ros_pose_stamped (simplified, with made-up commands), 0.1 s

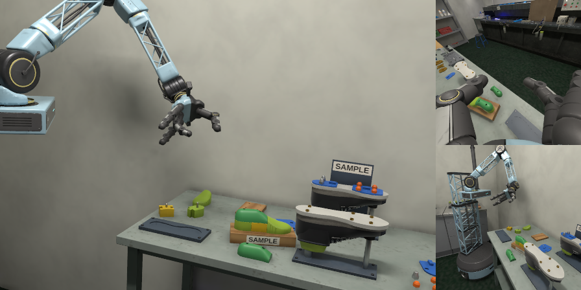R 653 -181 371, 14 -92 -37, -98 -9 -17, 75, tips 0 -55 176, 30 124 157, 0 42 178, -30 124 157. Camera 316 -1562 629, 27 94 -21, 96 -26 7
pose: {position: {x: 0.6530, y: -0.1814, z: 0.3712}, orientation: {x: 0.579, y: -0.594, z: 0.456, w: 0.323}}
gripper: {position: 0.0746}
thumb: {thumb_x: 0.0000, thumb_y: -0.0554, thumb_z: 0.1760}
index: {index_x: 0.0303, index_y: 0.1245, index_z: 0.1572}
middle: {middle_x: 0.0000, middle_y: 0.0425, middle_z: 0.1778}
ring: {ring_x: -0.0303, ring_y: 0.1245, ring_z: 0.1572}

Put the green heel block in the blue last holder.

pose: {position: {x: 0.6585, y: -0.1569, z: 0.3311}, orientation: {x: 0.552, y: -0.656, z: 0.391, w: 0.336}}
gripper: {position: 0.0636}
thumb: {thumb_x: 0.0000, thumb_y: -0.0454, thumb_z: 0.1760}
index: {index_x: 0.0303, index_y: 0.1244, index_z: 0.1572}
middle: {middle_x: 0.0000, middle_y: 0.0399, middle_z: 0.1777}
ring: {ring_x: -0.0303, ring_y: 0.1244, ring_z: 0.1572}
